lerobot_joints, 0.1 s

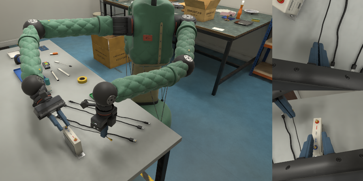R joints 106 69 -114 91 -48 38 -49, 885 -488 107, 53 58 -61, 74 -67 0, 22. L joints 83 -13 -70 44 -107 95 -69, 909 -325 74, -1 -9 -100, -83 56 -4, 2. Torso joints 526. Camera 1477 -251 689, -82 8 -57, 8 100 2
{"right_j1.pos": 106.1, "right_j2.pos": 69.3, "right_j3.pos": -114.2, "right_j4.pos": 90.9, "right_j5.pos": -48.1, "right_j6.pos": 37.7, "right_j7.pos": -49.0, "right_grip.pos": 20, "left_j1.pos": 82.9, "left_j2.pos": -13.4, "left_j3.pos": -70.4, "left_j4.pos": 44.0, "left_j5.pos": -106.9, "left_j6.pos": 95.0, "left_j7.pos": -69.0, "left_grip.pos": 1, "t1.pos": 526.4}

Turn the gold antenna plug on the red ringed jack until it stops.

{"right_j1.pos": 106.0, "right_j2.pos": 69.3, "right_j3.pos": -114.2, "right_j4.pos": 90.9, "right_j5.pos": -48.1, "right_j6.pos": 37.7, "right_j7.pos": -49.0, "right_grip.pos": 20, "left_j1.pos": 83.0, "left_j2.pos": -14.0, "left_j3.pos": -65.7, "left_j4.pos": 41.0, "left_j5.pos": -103.2, "left_j6.pos": 92.1, "left_j7.pos": -69.5, "left_grip.pos": 3, "t1.pos": 526.4}
